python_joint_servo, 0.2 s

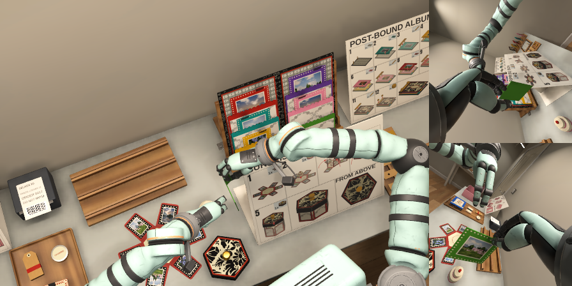R joints 99 58 -64 104 123 -52 14, 487 15 338, 2 32 -95, 34 89 31, 0, tips 12 34 104, 17 42 102, 4 50 105. L joints 73 70 -27 131 112 -70 15, 420 89 353, 39 -22 -89, -15 94 -30, 21, tips 12 -23 104, 20 -56 106, 5 -57 106. Torso joints 210. Base. Camera 11 247 1676, 39 -16 -91, -38 -93 0
right.servo_j([1.735, 1.009, -1.115, 1.818, 2.140, -0.907, 0.237])
right.gripper.move(0.000)
right.move_thumb(0.012, 0.034, 0.104)
right.move_index(0.017, 0.042, 0.102)
right.move_middle(0.004, 0.050, 0.105)
left.servo_j([1.276, 1.230, -0.468, 2.281, 1.956, -1.222, 0.268])
left.gripper.move(0.021)
left.move_thumb(0.012, -0.023, 0.104)
left.move_index(0.020, -0.056, 0.106)
left.move_middle(0.005, -0.057, 0.106)
torso.move(0.210)
base.move(0.000, 0.000, 0.000)

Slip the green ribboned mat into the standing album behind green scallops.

right.servo_j([1.768, 1.033, -1.130, 1.756, 2.146, -0.946, 0.286])
right.move_thumb(0.014, 0.041, 0.102)
right.move_index(0.017, 0.038, 0.100)
right.move_middle(0.004, 0.049, 0.105)
left.servo_j([1.206, 1.377, -0.408, 2.340, 1.935, -1.196, 0.349])
left.gripper.move(0.022)
left.move_middle(0.005, -0.056, 0.105)
